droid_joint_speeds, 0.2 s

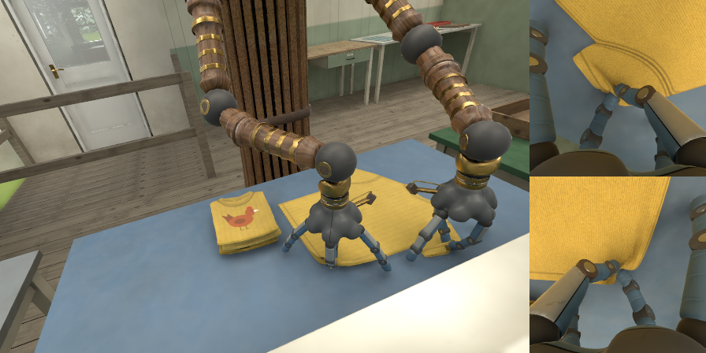R joints 27 27 -53 73 21 -89 63, 690 -165 20, 1 0 -100, 77 -64 1, 0, tips 0 -8 179, 127 0 172, 0 10 180, -126 0 172. L joints 17 46 -68 50 43 -76 30, 773 130 20, 0 0 -100, -100 0 0, 0, tips 0 7 180, 124 0 173, 0 -12 180, -123 0 174. Torso joints 551. Base. Camera 1093 -437 586, -81 24 -54, 35 93 -11

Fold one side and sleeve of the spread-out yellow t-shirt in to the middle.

[0.12, -0.05, -0.08, 0.21, -0.04, -0.08, -0.27, 1.00, 0.000, 0.000, 0.000, -0.019, 0.000, 0.010, 0.000, 0.000, 0.000, 0.017, 0.000, 0.005, 0.31, -0.06, -0.13, 0.57, -0.09, -0.23, 0.18, 1.00, 0.000, 0.000, 0.000, -0.007, 0.000, 0.003, 0.000, 0.000, 0.000, 0.006, 0.000, 0.002, -0.006, 0.000, 0.000, 0.00]
